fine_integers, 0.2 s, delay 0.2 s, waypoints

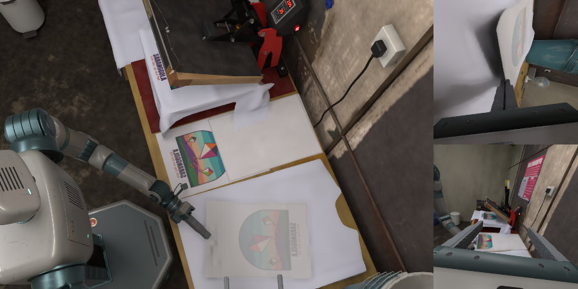R 530 -327 533, 29 94 -16, 96 -28 9, 128. L 464 -120 36, 49 -78 -39, 44 -16 88, 2. Camera 421 -301 1635, 12 31 -94, 95 -31 2
53044,-32684,53281,-15225,-12411,-13878,12800,46353,-12044,3643,17949,8158,1721,161

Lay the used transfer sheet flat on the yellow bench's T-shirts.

53030,-32644,53289,-15233,-12425,-13887,12800,46486,-12216,4022,17941,8165,1718,1561
